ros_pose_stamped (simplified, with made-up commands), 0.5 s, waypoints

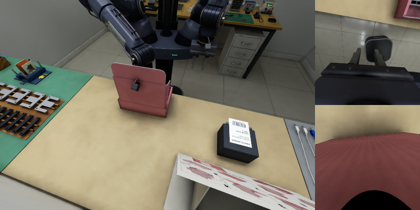R 554 -86 58, 0 0 -100, -18 -98 0, 89. L 395 165 141, 0 0 -100, -17 -99 0, 40. Base. Camera 1015 -14 554, -64 -2 -76, -6 100 2
right_pose: {position: {x: 0.5543, y: -0.0864, z: 0.0576}, orientation: {x: -0.996, y: 0.089, z: 0.002, w: 0.000}}
right_gripper: {position: 0.0892}
left_pose: {position: {x: 0.3952, y: 0.1648, z: 0.1409}, orientation: {x: -0.996, y: 0.086, z: 0.000, w: 0.000}}
left_gripper: {position: 0.0400}
base: {forward: 0.0000, left: 0.0000, turn_left: 0.000}

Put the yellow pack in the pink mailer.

right_pose: {position: {x: 0.5541, y: -0.0876, z: 0.0298}, orientation: {x: -0.996, y: 0.090, z: 0.000, w: 0.001}}
right_gripper: {position: 0.0868}
left_pose: {position: {x: 0.3951, y: 0.1647, z: 0.1411}, orientation: {x: -0.996, y: 0.086, z: 0.000, w: 0.000}}
base: {forward: 0.0001, left: 0.0001, turn_left: 0.000}
